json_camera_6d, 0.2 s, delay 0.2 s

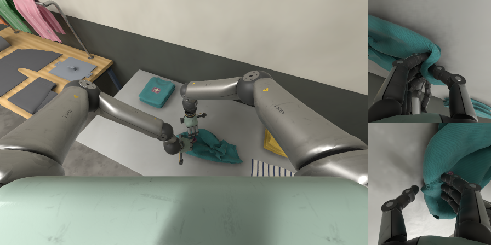R 40 52 843, 5 66 75, 32 70 -64, 46, tips 0 -32 145, 23 31 146, 0 31 147, -23 31 146. L 11 130 788, 25 14 96, -97 0 26, 2, tips 0 5 141, 23 -7 145, 0 -15 148, -23 -2 143. Base. Head 0 60. Camera 1597, 0 -49 -87
{"right": {"position": [0.040, 0.052, 0.843], "rotation": [0.947, -0.270, 0.176, 0.319, 0.704, -0.635], "gripper": 0.046, "thumb": [0.000, -0.032, 0.145], "index": [0.023, 0.031, 0.146], "middle": [0.000, 0.031, 0.147], "ring": [-0.023, 0.031, 0.146]}, "left": {"position": [0.011, 0.130, 0.788], "rotation": [-0.036, 0.990, -0.135, -0.967, 0.000, 0.255], "gripper": 0.002, "thumb": [0.000, 0.005, 0.141], "index": [0.023, -0.007, 0.145], "middle": [0.000, -0.015, 0.148], "ring": [-0.023, -0.002, 0.143]}, "base": [0.000, 0.000, 0.000], "head": [0.001, 1.050]}

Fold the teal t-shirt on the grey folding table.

{"right": {"position": [0.040, 0.055, 0.850], "rotation": [0.947, -0.269, 0.176, 0.319, 0.706, -0.633], "gripper": 0.046, "thumb": [0.000, -0.033, 0.145], "index": [0.023, 0.031, 0.146], "middle": [0.000, 0.031, 0.146], "ring": [-0.023, 0.031, 0.146]}, "left": {"position": [0.011, 0.130, 0.788], "rotation": [-0.037, 0.990, -0.135, -0.967, -0.001, 0.255], "gripper": 0.000, "thumb": [0.000, -0.010, 0.133], "index": [0.023, 0.002, 0.141], "middle": [0.000, 0.002, 0.141], "ring": [-0.023, 0.000, 0.141]}, "base": [0.000, 0.000, 0.000], "head": [0.002, 1.047]}
